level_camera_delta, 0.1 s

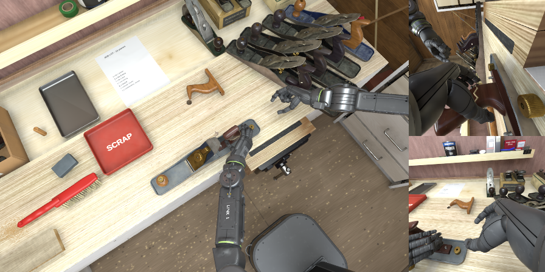R 231 819 376, -65 71 -28, -39 0 92, 21, tips 13 16 105, 13 63 105, 5 36 62, -8 33 56, -18 33 50. L 101 914 301, -32 56 77, -82 24 -52, 68, tips 13 1 105, 17 -80 106, 3 -79 105, -10 -80 102, -23 -81 90. Base. Camera 968, -1 95 31, 100 1 0

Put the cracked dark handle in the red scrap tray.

R500500500t500500500i500500500m500500500r500500499l500500500 L499499501500500500501t500500500i500500500m500500500r500500500l500500500 B500500500
